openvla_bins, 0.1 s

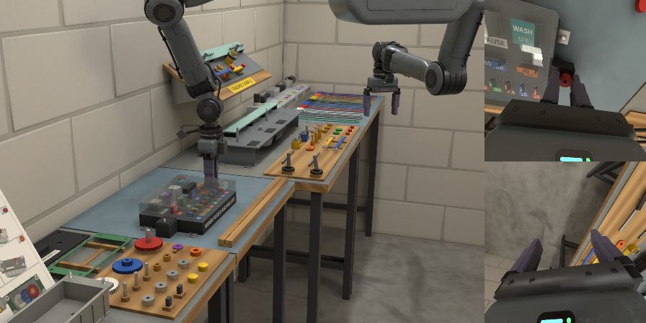R 487 -175 2078, 0 96 29, -98 6 -20, 94. L -92 47 1755, 0 96 28, 29 -27 92, 24. Base. Camera 610, 0 -96 -29

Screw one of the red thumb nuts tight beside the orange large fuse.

128 128 128 128 128 128 255 128 128 128 128 169 140 0 128 128 128
